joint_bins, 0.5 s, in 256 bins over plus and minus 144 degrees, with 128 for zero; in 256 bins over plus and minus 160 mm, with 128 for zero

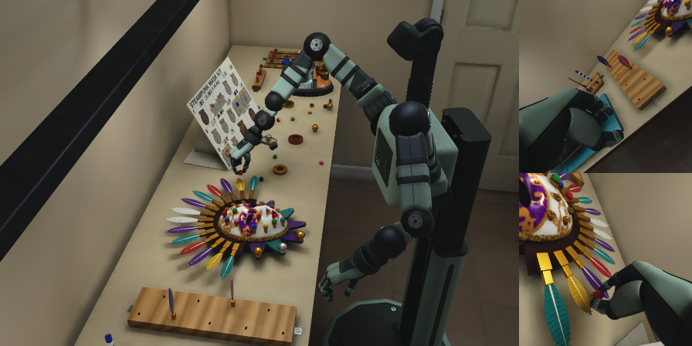R joints 137 33 10 109 8 5 -43, 538 -260 105, 0 0 -100, 96 28 0, 5, tips 13 27 104, 13 52 105, 6 37 54, -8 34 49. L joints 159 9 -70 123 -57 -18 -48, 353 437 241, 0 1 -100, -98 18 0, 27, tips 13 -20 104, 18 -58 105, 3 -59 105, -10 -59 102. Torso joints 768. Base. Camera 615 1317 1249, -7 -80 -59, -99 10 -1

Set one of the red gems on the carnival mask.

122 114 138 118 128 122 132 0 128 128 128 128 128 128 128 128 128 128 128 128 128 128 128 128 128 128 128 83 128 128 128 128 128 128 128 128 128 128 128 128 128 128 128 128
